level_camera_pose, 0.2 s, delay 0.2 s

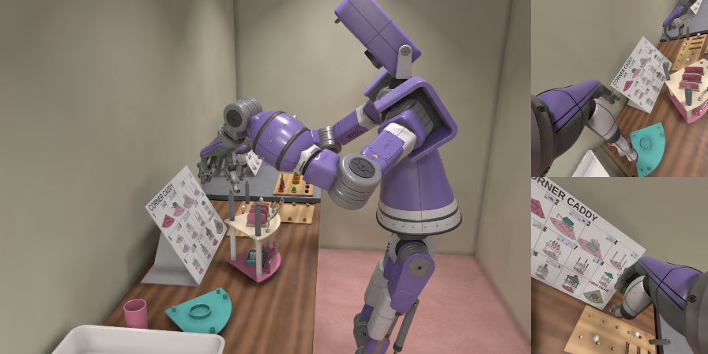R -121 545 1624, 0 100 0, -98 0 20, 33, tips 15 23 124, 23 71 125, 7 70 126, -10 40 66. L -120 393 1119, 0 100 0, 73 0 -68, 96, tips 15 12 123, 24 -105 124, 6 -106 125, -10 -41 66. Base. Camera 1566, 0 32 95, 100 1 0
R470636656500600500402500520033t500500500i500500500m500500500r500500500 L470598530500600500573500432096t500500500i500500500m500500500r500500500 B500500500

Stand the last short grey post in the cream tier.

R472645684500600500407500536033t500499500r500500499 Li500499500
